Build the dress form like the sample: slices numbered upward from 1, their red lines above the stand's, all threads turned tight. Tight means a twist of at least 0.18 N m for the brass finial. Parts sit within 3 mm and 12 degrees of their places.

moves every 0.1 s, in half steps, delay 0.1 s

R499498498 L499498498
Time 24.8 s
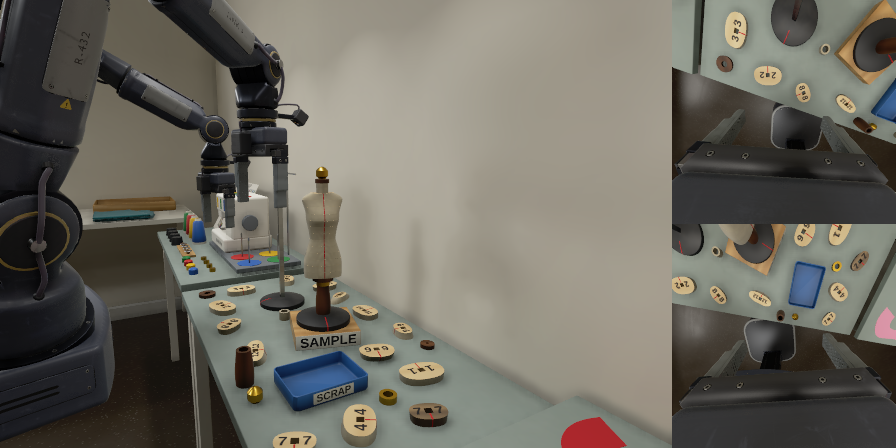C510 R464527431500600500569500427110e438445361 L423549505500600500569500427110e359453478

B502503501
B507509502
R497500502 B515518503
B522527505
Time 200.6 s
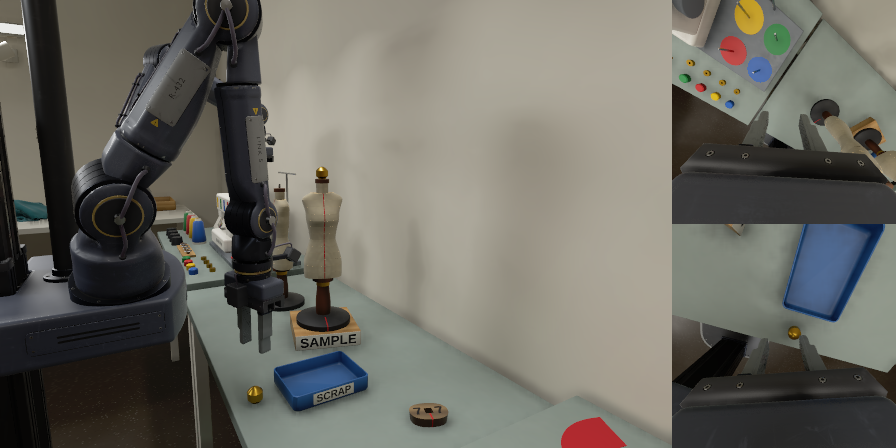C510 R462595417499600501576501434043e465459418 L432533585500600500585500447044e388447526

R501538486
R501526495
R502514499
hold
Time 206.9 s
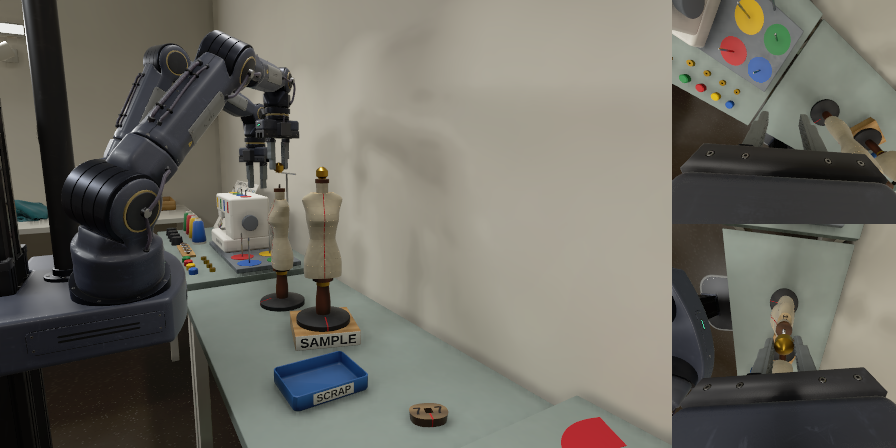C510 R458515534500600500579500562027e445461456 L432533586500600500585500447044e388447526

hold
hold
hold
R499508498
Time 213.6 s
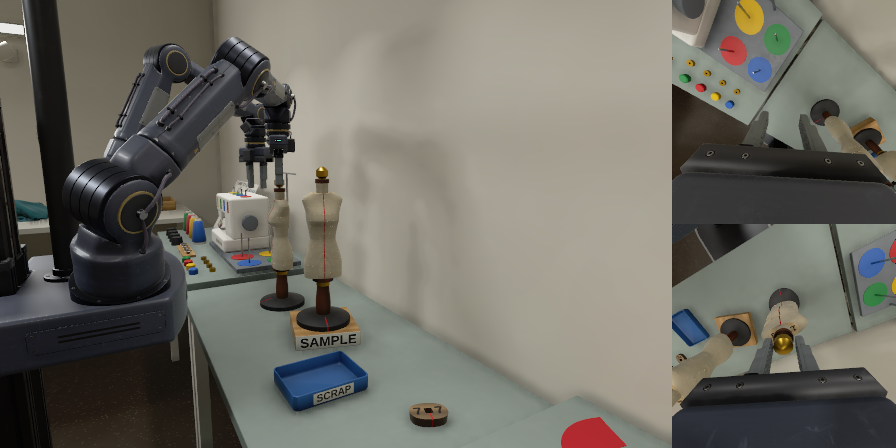C510 R458526534500600500486500599032e452465455 L432533586500600500585500447044e388447526

R500500496500552500500
R499500498502592499500
R498498497502608499500
R499498498500614500500
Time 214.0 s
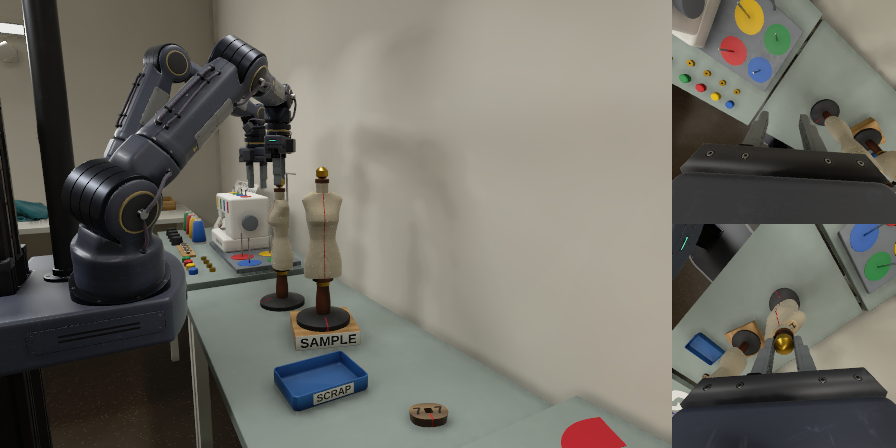C510 R458526533500600500533500594027e449463455 L432533586500600500585500447044e388447526

R499498498500612500500
R499498498502614499500
R499498498500616500500
R499498498500614500500
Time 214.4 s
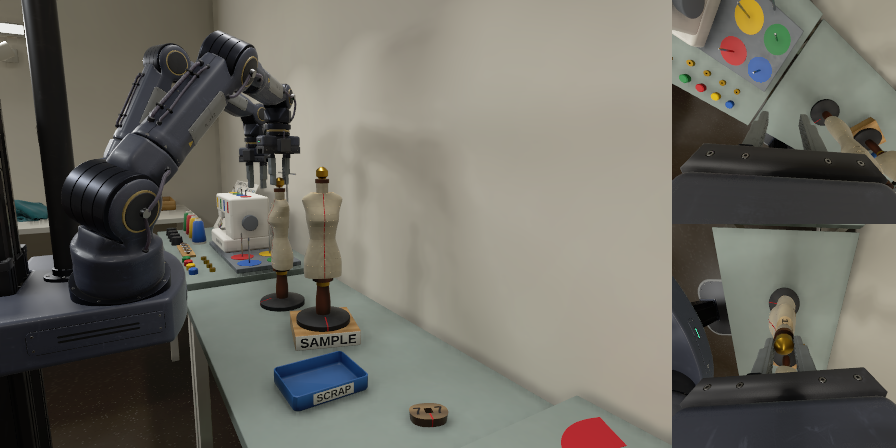C510 R458526533500600500593500538027e444461456 L432533586500600500585500447044e388447526

R499500498502612499500
R499500498502614499500
R499500498500614500500
R499500498500612500500
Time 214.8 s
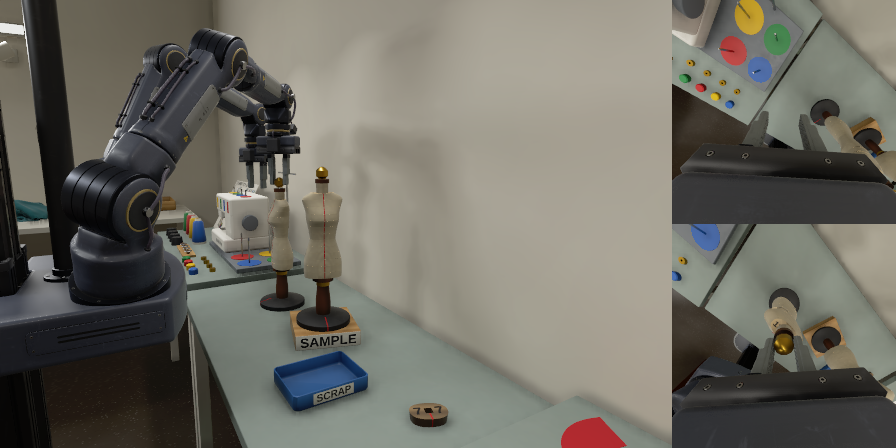C510 R458526533500600500589500455027e439459457 L432533586500600500585500447044e388447526

R499500498500612500500
R499500498499612498500
R499500498499612498500
R499500498500614500500
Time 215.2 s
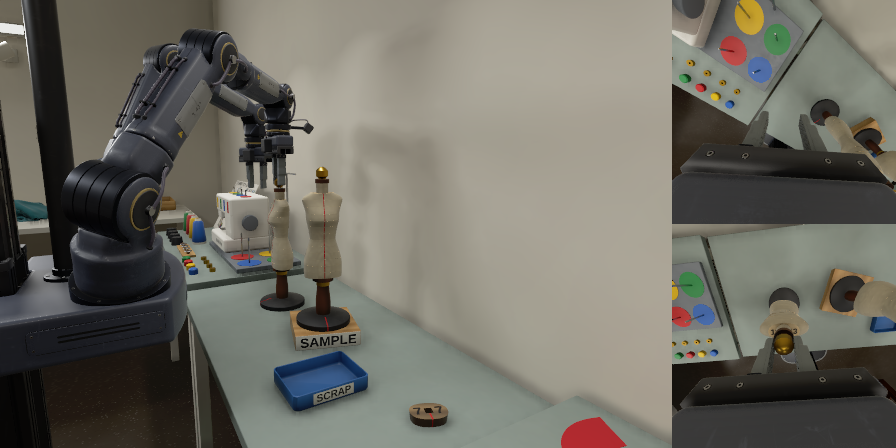C510 R458526533500600500527500404027e434458459 L432533586500600500585500447044e388447526

R499500498500616500500
R499500498500612500500
R501500497500614500500
R501500497499614498500
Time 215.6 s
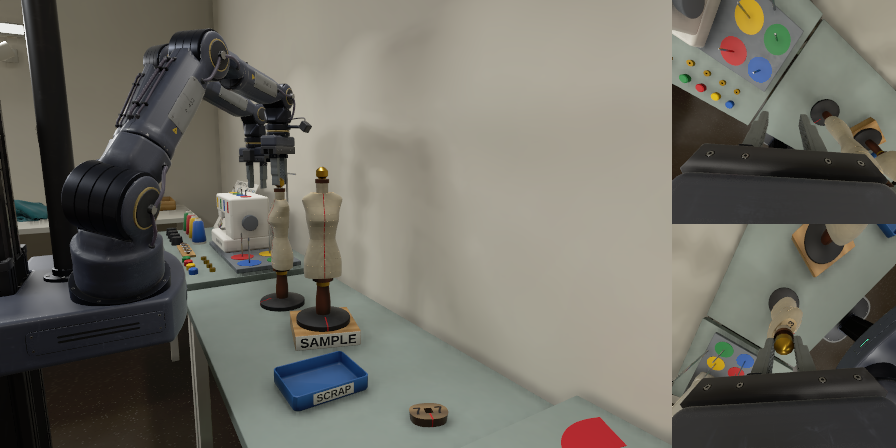C510 R458526533500600500445500416027e429458461 L432533586500600500585500447044e388447526

R499500498499614498500
R499500498500608500510
R498500497500572500500
R498500497500522500500
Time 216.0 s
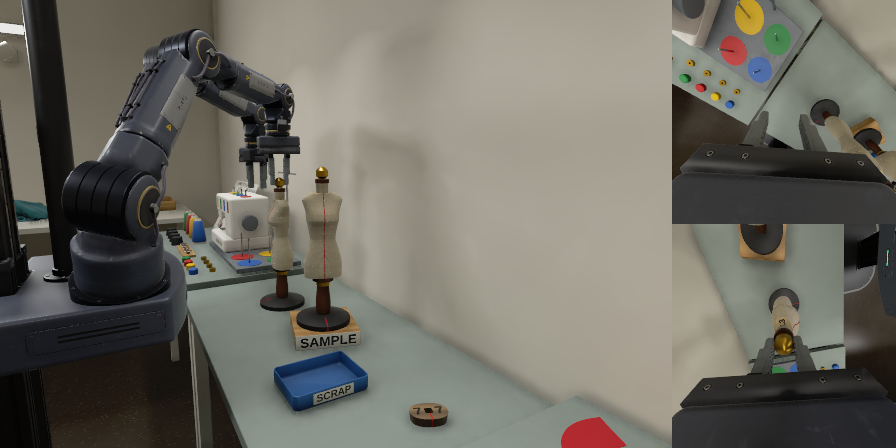C510 R458526533500600500402500480027e424458463 L432533586500600500585500447044e388447526

R498498497500460500500
R501498497500410500500
R501498497500390500500
R500498496500384500500
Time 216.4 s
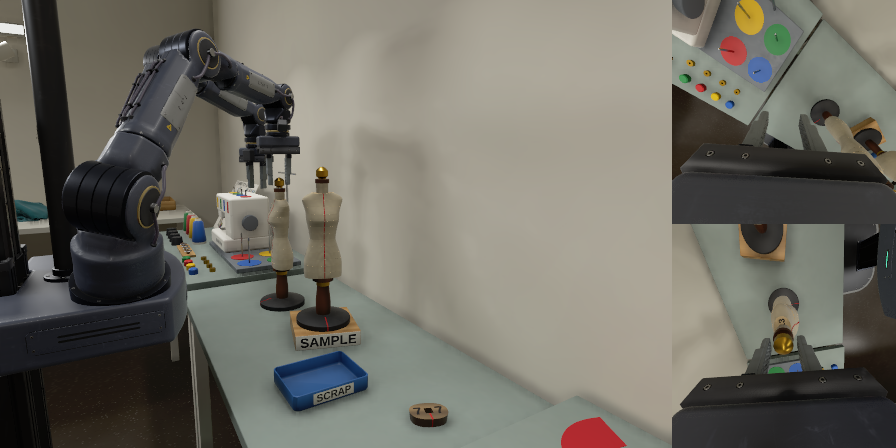C510 R458526533500600500416500445037e427458462 L432533586500600500585500447044e388447526

R498498497500384500500
R498498497500384500500
R501498497501384502500
R501498497501386502500
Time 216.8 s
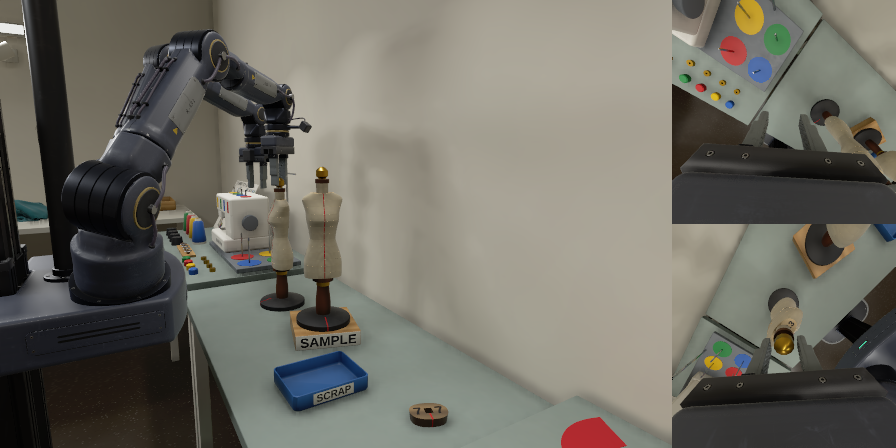C510 R458526533500600500487500401037e433458460 L432533586500600500585500447044e388447526

R501498497500384500500
R498498497500384500500
R498498497500384500500
R498498497500384500500
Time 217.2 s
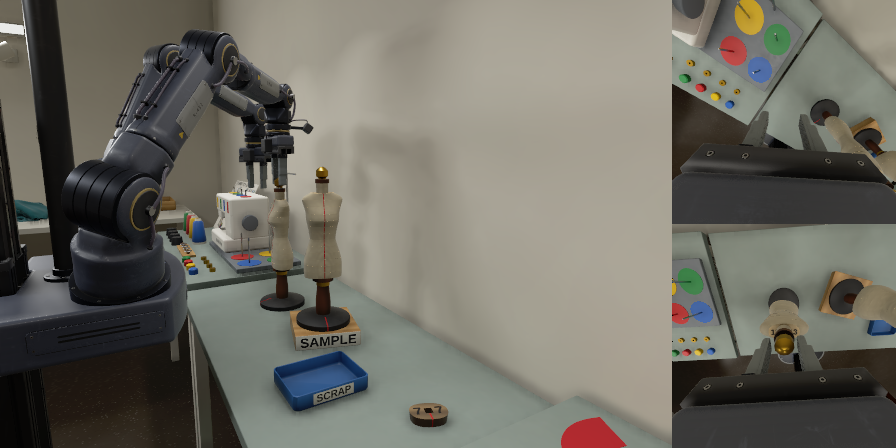C510 R458526533500600500566500425037e438459458 L432533586500600500585500447044e388447526

R500498496500384500500
R498500497501384502500
R499500498501384502500
R501498497500384500500
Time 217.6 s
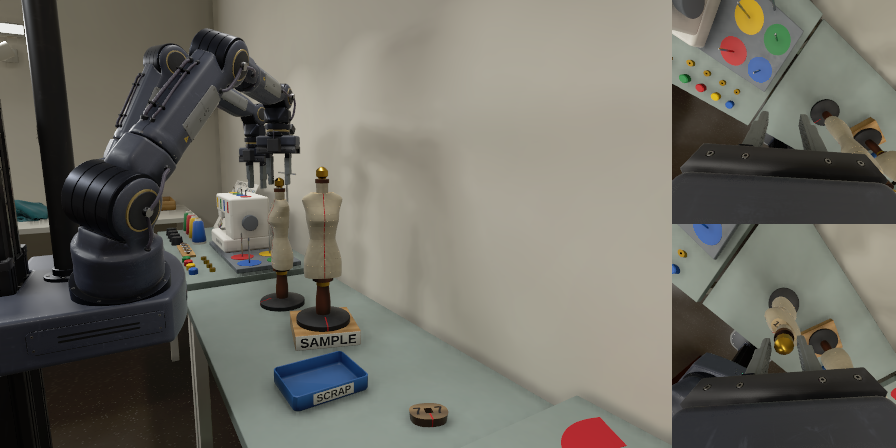C510 R458526533500600500600500503037e443460457 L432533586500600500585500447044e388447526

R499498498500386500500
R498498497500386500500
R500498496500386500500
R498498497503388501495
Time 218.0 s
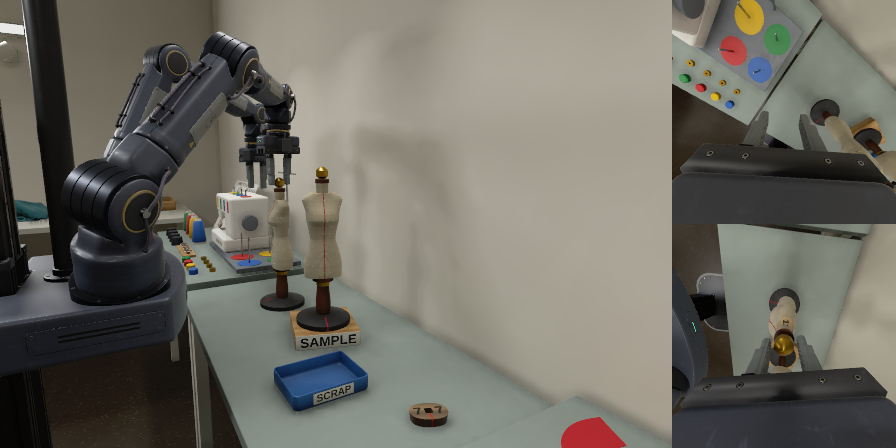C510 R458526533500600500563500577037e448463456 L432533586500600500585500447044e388447526

R499498498503384501500
R499498498500392500500
R498500497500434500500
R498500497500474500500
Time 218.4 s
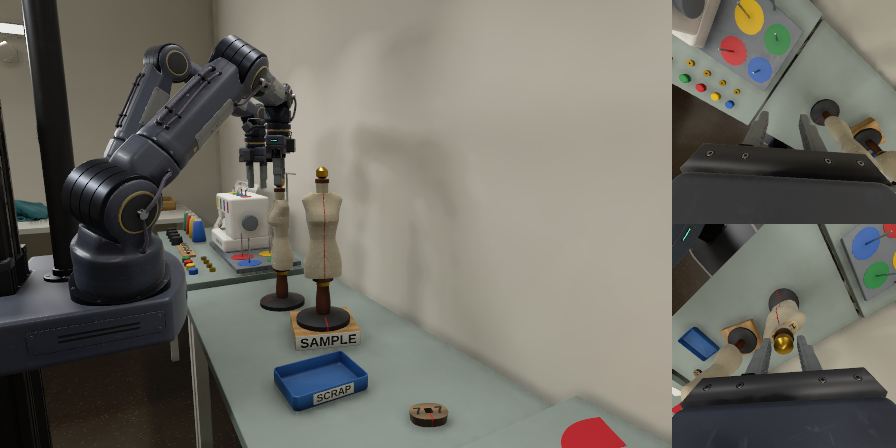C510 R458526533500600500489500599032e452465455 L432533586500600500585500447044e388447526

hold
hold
hold
hold
R501498497500504500484
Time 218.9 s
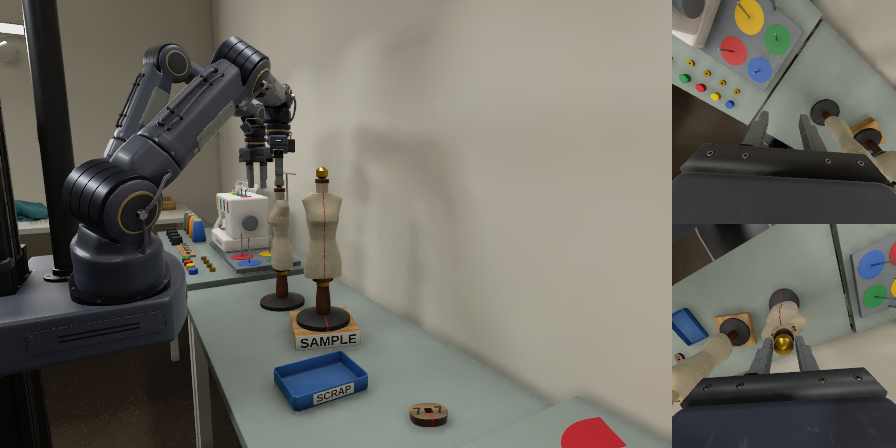C510 R458526533500600500485500599032e452465455 L432533586500600500585500447044e388447526

R501498497500514500500
R498500497502552499500
R499500498502592499500
R499500498500612500500
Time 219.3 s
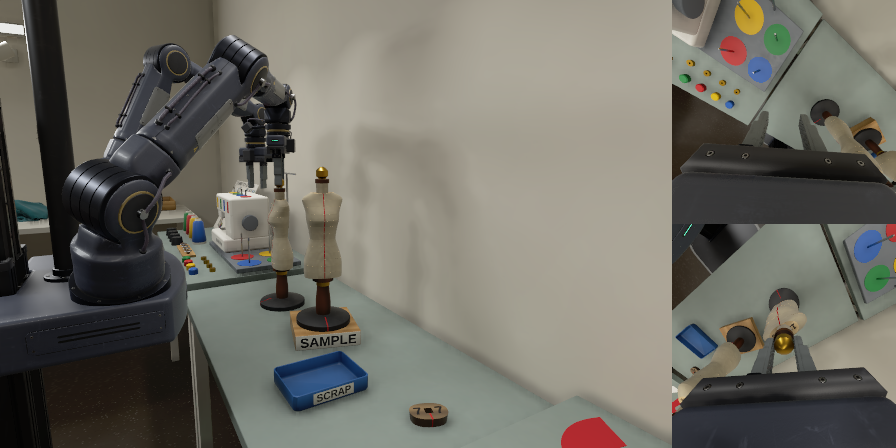C510 R458526533500600500521500598027e450463455 L432533586500600500585500447044e388447526

R499500498500614500500
R499500498500612500500e486494504
R499500498500612500500
R499500498500614500500
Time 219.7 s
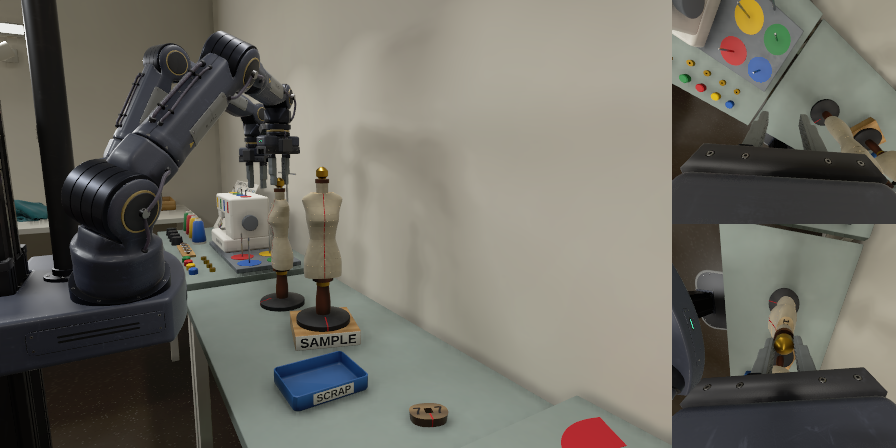C510 R458526533500600500588500548027e446461456 L432533586500600500585500447044e388447526

R499500498500614500500
R499500498500614500500
R499500498500612500500
R499500498500614500500
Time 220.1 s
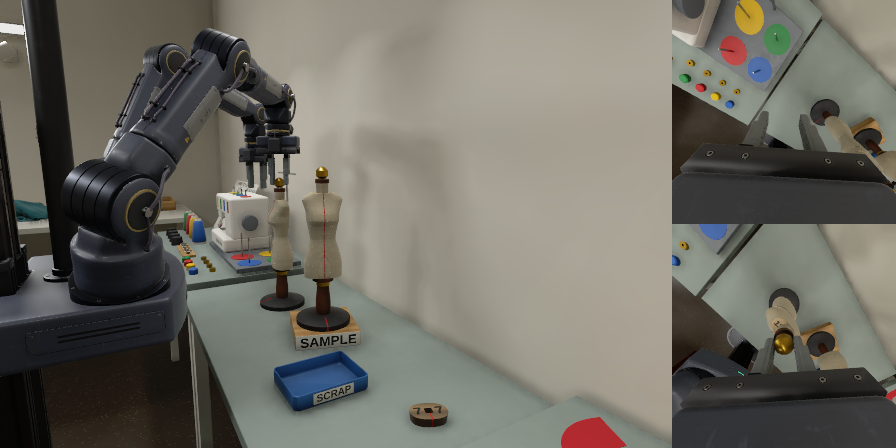C510 R458526533500600500594500466027e441459457 L432533586500600500585500447044e388447526

R499500498500614500500
R499500498500616500500
R499500498500614500500
R499500498500614500500
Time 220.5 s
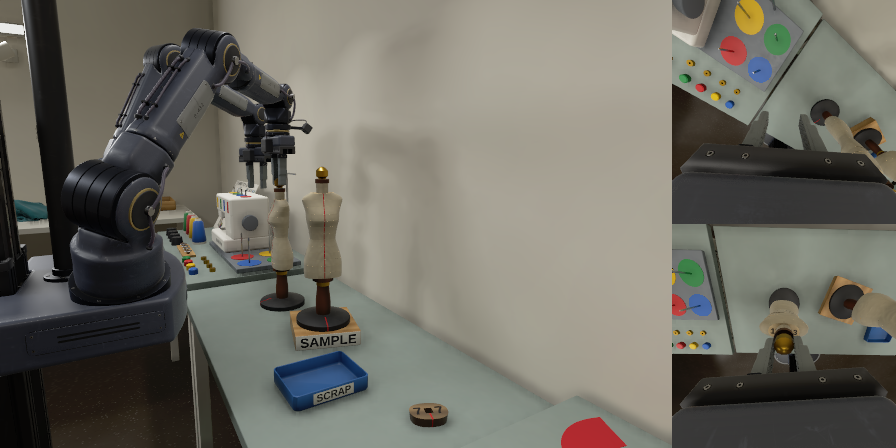C510 R458526533500600500536500407027e436458458 L432533586500600500585500447044e388447526

R499500498500612500500
R501500497500614500500
R501500497500612500500
R501500497499614498500
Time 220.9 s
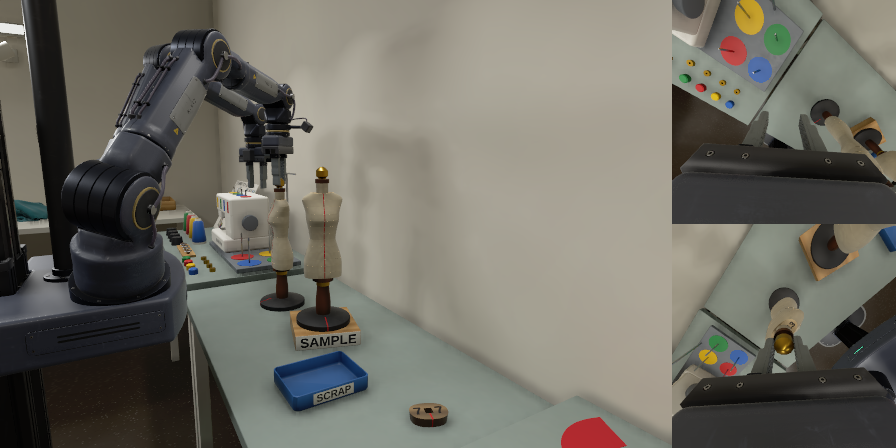C510 R458526533500600501455500411027e431457460 L432533586500600500585500447044e388447526

R501500497499616498500
R501500497500614500500
R501500497500608500510
R499500498500568500500
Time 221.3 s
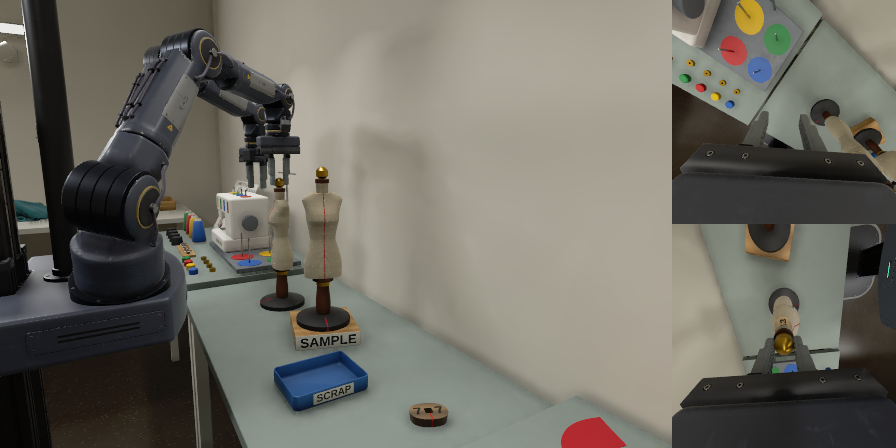C510 R458526533500600500404500473027e425458463 L432533586500600500585500447044e388447526

R499500498500524500500
R500500496500462500500
R500498496500410500500
R500498496500388500500
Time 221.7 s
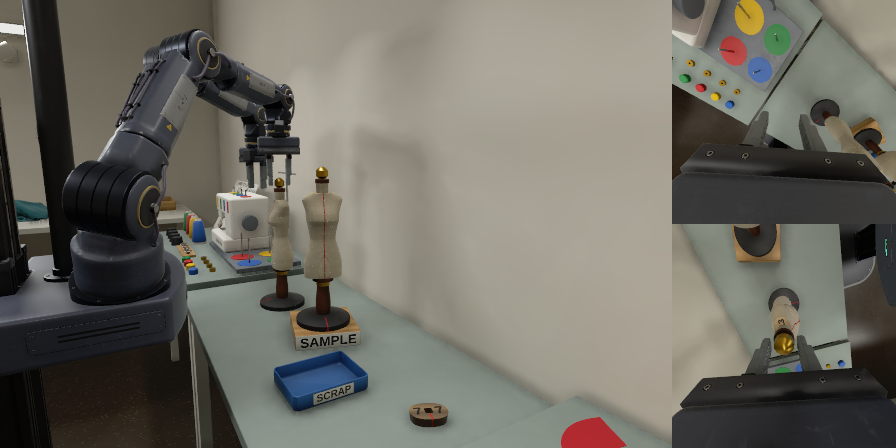C510 R458526533500600500411500455037e427458462 L432533586500600500585500447044e388447526

R498498497500382500500
R498498497500384500500
R499498498500386500500
R499498498500386500500
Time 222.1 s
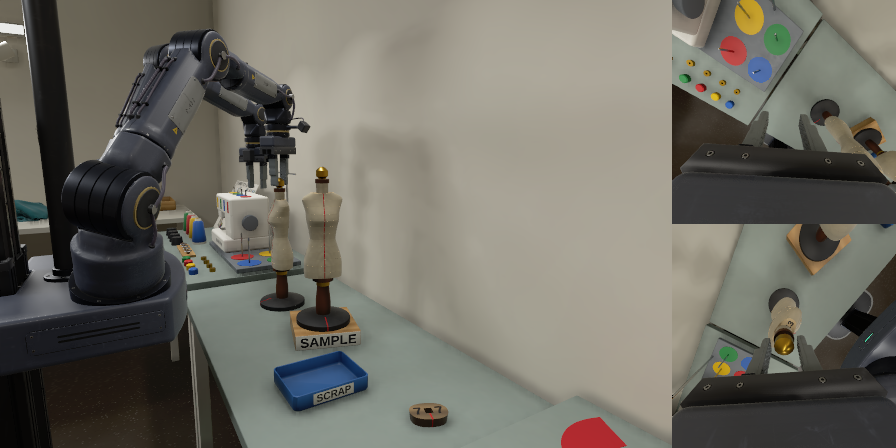C510 R458526533500600500477500403037e432458460 L432533586500600500585500447044e388447526

R500498496501384502500
R500498496501382502500
R500498496500382500500
R499498498500386500500
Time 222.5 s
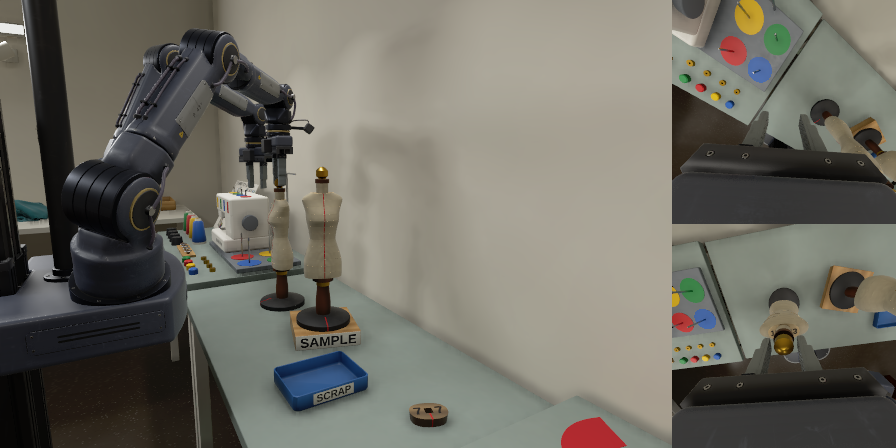C510 R458526533500600500560500420037e438459458 L432533586500600500585500447044e388447526

R499498498500386500500
R498500497500386500500
R498498497500382500500
R498498497500382500500
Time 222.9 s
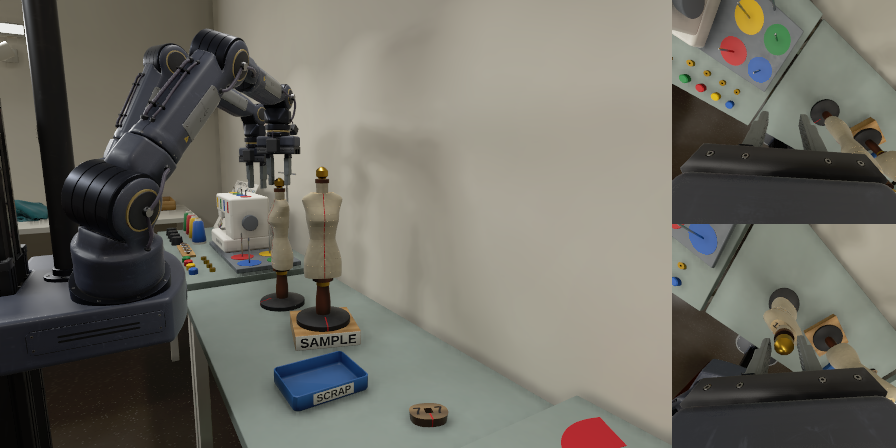C510 R458526533500600500600500492037e443460457 L432533586500600500585500447044e388447526

R501498497502382499500
R501500497500384500500
R499498498500386500500
R498498497500382500500
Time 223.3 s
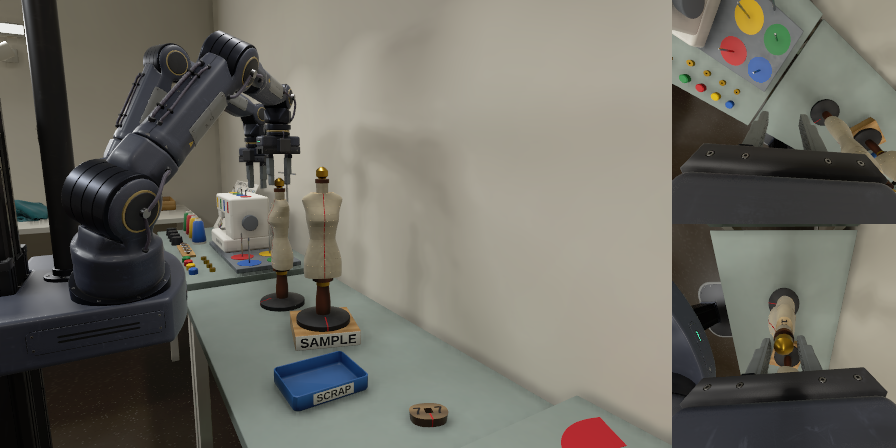C510 R458526534500600500570500571037e447462456 L432533586500600500585500447044e388447526

R500498496500384500495
R500498496500382500500
R499498498501394502500
R499498498500432500500
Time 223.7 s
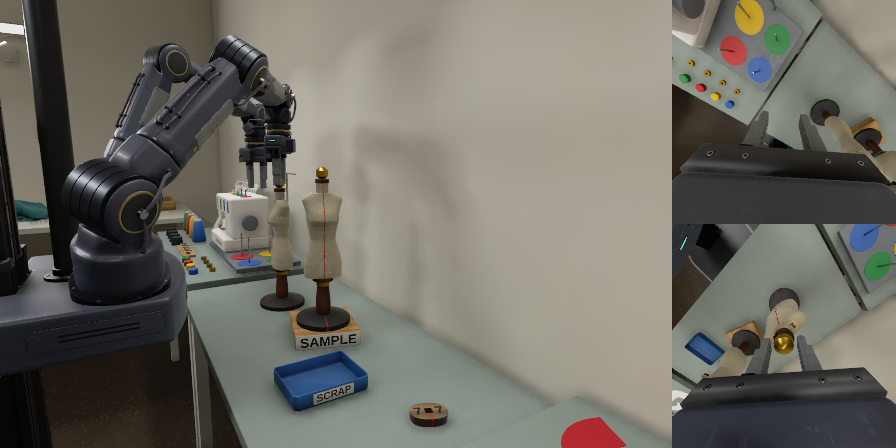C510 R458526533500600500493500600037e452465455 L432533586500600500585500447044e388447526

hold
R498498497
hold
hold
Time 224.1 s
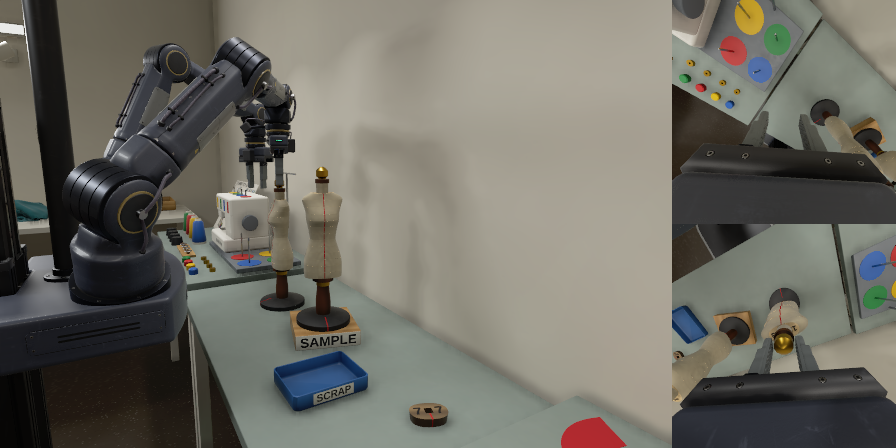C510 R458526533500600500483500599032e452465455 L432533586500600500585500447044e388447526

hold
R499500498501504502484
R499500498501514502500
R501500497502552499500
R499498498502592499500
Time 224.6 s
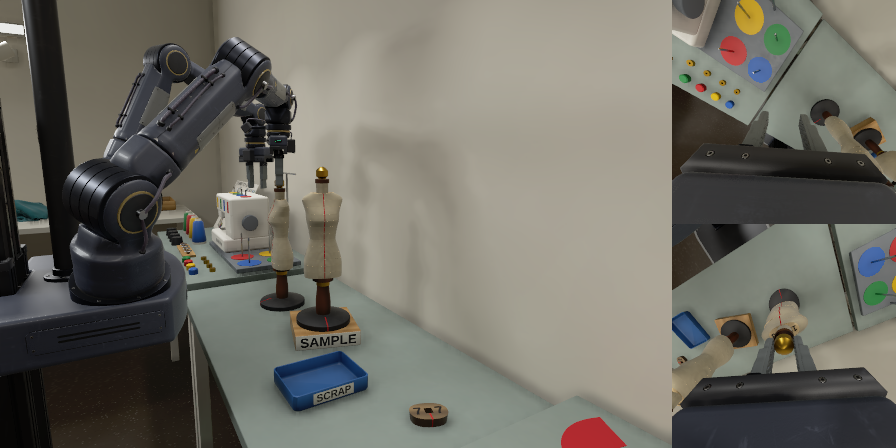C510 R458526533500600500500500600027e451464455 L432533586500600500585500447044e388447526

R499498498500612500500
R499500498500614500500
R499500498500614500500
R499500498500614500500
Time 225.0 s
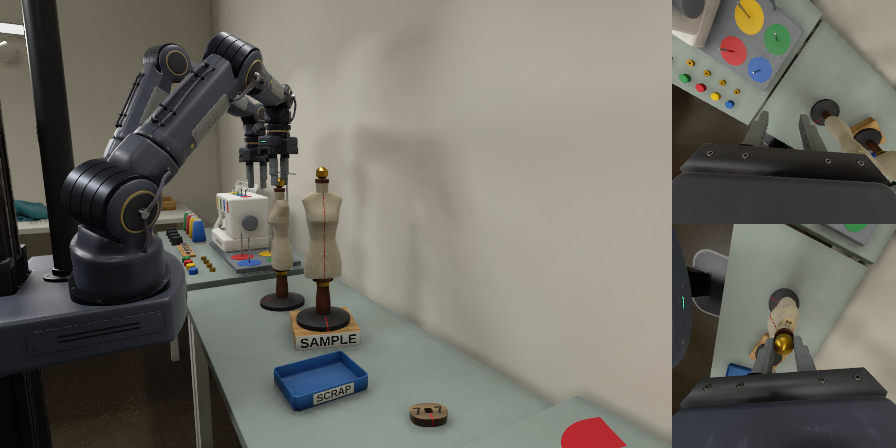C510 R458526533500600500575500567027e447462456 L432533586500600500585500447044e388447526

R499500498500614500500
R499500498500616500500
R499500498500612500500
R499500498500614500500
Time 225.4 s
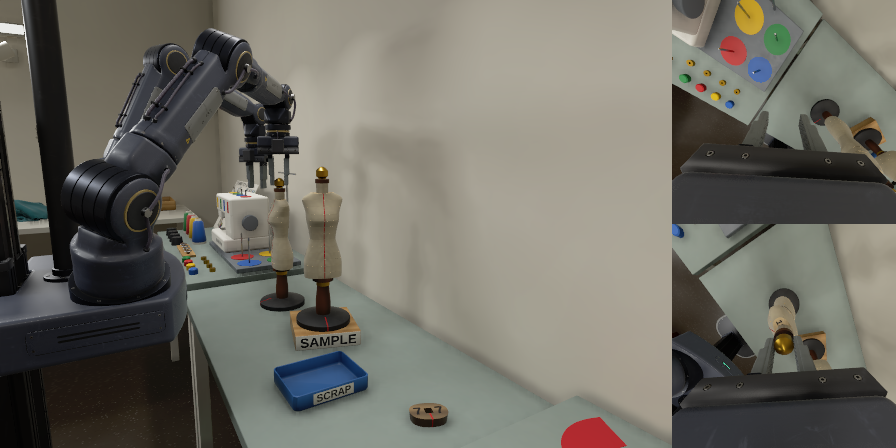C510 R458526533500600501599500488027e442460457 L432533586500600500585500447044e388447526

R499500498500614500500
R499500498500614500500
R499500498500616500500
R499500498500614500500
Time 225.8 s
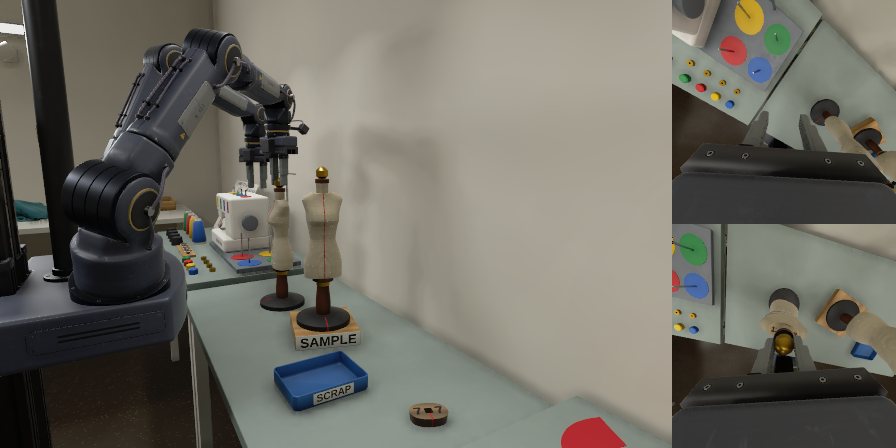C510 R458526533500600500557500418027e437458458 L432533586500600500585500447044e388447526

R499500498500616500500
R499500498500614500500
R499500498500612500500
R499500498500612500500
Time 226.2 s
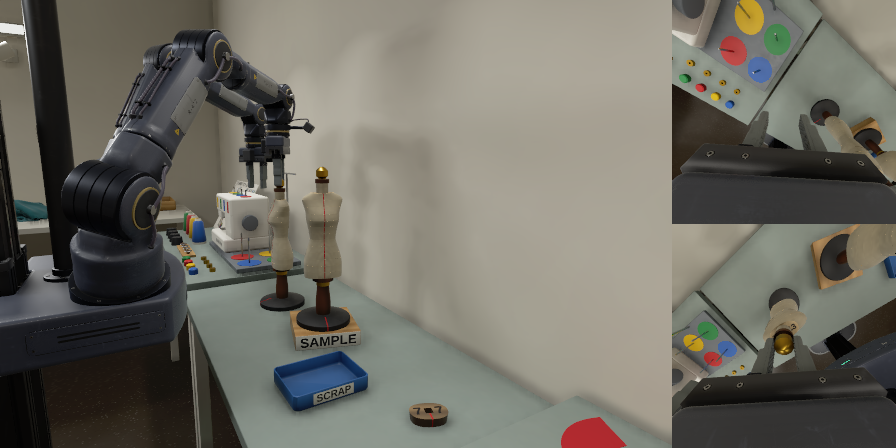C510 R458526533500600500475500403027e431458460 L432533586500600500585500447044e388447526

R499500498500614500500
R499500498500612500500
R499500498500614500500
R499500498500608500510
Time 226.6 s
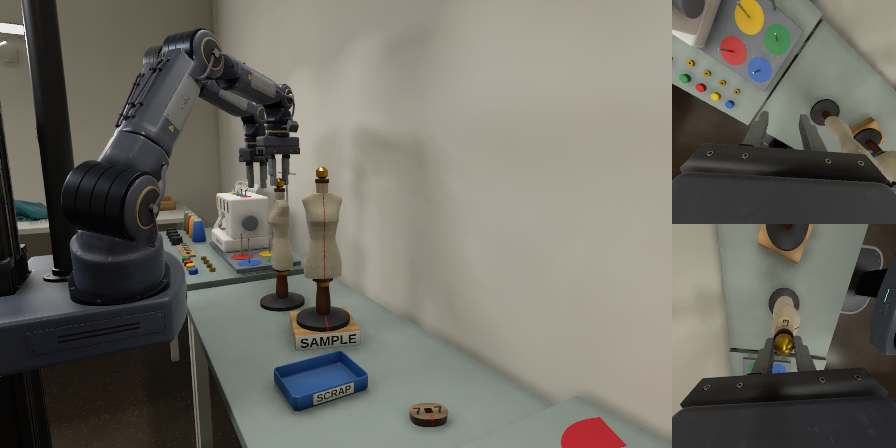C510 R458526533500600500411500455027e426458462 L432533586500600500585500447044e388447526

R499500498500572500500
R499500498500524500500
R500500496500460500500
R500498496500410500500
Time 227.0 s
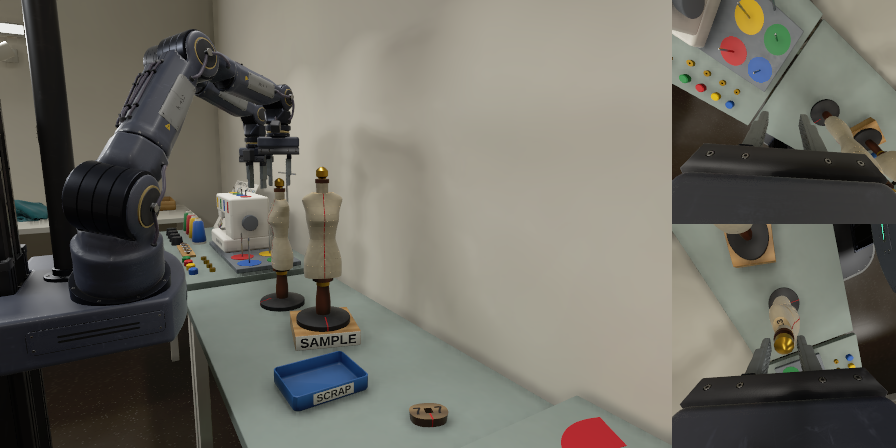C510 R458527534500600500404500472037e425458463 L432533586500600500585500447044e388447526

R500496496500388500500
R498498497500382500500
R498498497500384500500
R501498497500384500500
